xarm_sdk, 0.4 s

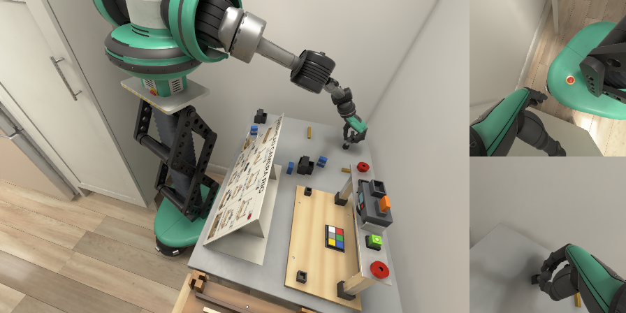R 489 -588 859, 0 -1 -100, 26 -96 1, 12, tips 15 32 124, 24 58 125, 6 60 125, -10 40 64, -21 39 58. L 70 271 516, -64 5 -76, -74 23 64, 96, tips 15 12 123, 21 -106 124, 4 -106 125, -13 -107 122, -28 -104 102. Base. Camera -420 -652 1484, 54 44 -72, 65 -76 3
right.set_servo_cartesian([489.1, -587.6, 859.3, 179.6, 0.0, 15.2])
right.set_gripper_position(108)
right.move_thumb(15.4, 31.6, 123.8)
right.move_index(23.9, 57.7, 125.2)
right.move_middle(6.4, 59.9, 124.6)
right.move_ring(-10.0, 40.2, 64.2)
right.move_little(-20.9, 39.0, 57.8)
left.set_servo_cartesian([70.0, 270.5, 516.0, 140.2, -6.1, -102.0])
left.set_gripper_position(850)
left.move_thumb(15.1, 12.1, 123.1)
left.move_index(21.1, -105.7, 124.2)
left.move_middle(4.0, -106.2, 125.3)
left.move_ring(-12.5, -106.9, 121.6)
left.move_little(-28.2, -104.4, 102.2)
base.move(0.0, 0.0, 0.0)

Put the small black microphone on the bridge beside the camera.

right.set_servo_cartesian([486.5, -590.5, 887.3, 179.6, 0.0, 15.0])
right.set_gripper_position(1)
right.move_thumb(16.4, 42.9, 121.2)
right.move_index(22.7, 52.3, 123.3)
right.move_middle(6.3, 54.8, 122.7)
right.move_ring(-9.9, 40.1, 60.0)
right.move_little(-19.9, 39.0, 55.1)
left.set_servo_cartesian([70.0, 270.6, 516.0, 140.2, -6.1, -102.0])
left.move_thumb(15.0, 12.0, 123.1)
left.move_index(21.1, -105.6, 124.2)
left.move_middle(3.9, -106.2, 125.3)
